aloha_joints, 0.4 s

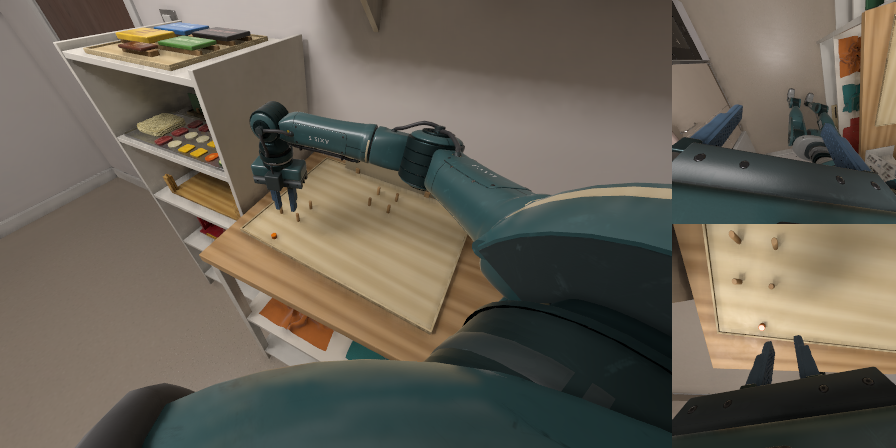R joints 73 32 -73 70 -106 93 82, 566 -217 137, -1 0 -100, -72 -69 1, 28. L joints -4 133 35 104 139 -101 34, 328 296 493, 0 0 -100, 0 -100 0, 110. Torso joints 496. Base. Head -34 46. Camera 96 -46 565, 58 -39 -72, -56 -83 0
[-0.063, 2.317, 0.609, 1.814, 2.433, -1.766, 0.599, 1.00, 1.278, 0.556, -1.272, 1.221, -1.845, 1.622, 1.427, 0.26, 0.496, 0.000, 0.000, 0.000, -0.599, 0.797]

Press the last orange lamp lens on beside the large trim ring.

[-0.063, 2.317, 0.609, 1.814, 2.434, -1.766, 0.600, 1.00, 1.232, 0.336, -1.314, 0.886, -1.903, 1.472, 1.330, 0.26, 0.496, 0.000, 0.000, 0.000, -0.598, 0.797]
